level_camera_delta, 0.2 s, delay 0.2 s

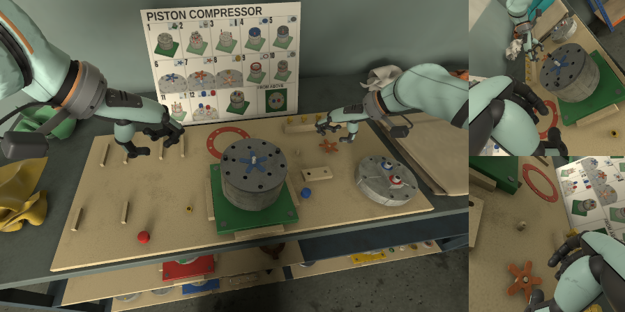R 257 414 392, 0 100 0, -89 0 45, 21, tips 14 16 91, 14 63 92, 5 37 62. L -120 262 221, 0 100 0, -89 0 -46, 10, tips 15 -23 91, 14 -55 92, 5 -36 62. Base. Head -1 37. Camera 459, 0 78 63, 100 0 0

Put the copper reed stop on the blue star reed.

R498514499500500500499t500500500i500500500m500500499 L500500500500500500499t500500500i500500500m500500500 B500500500
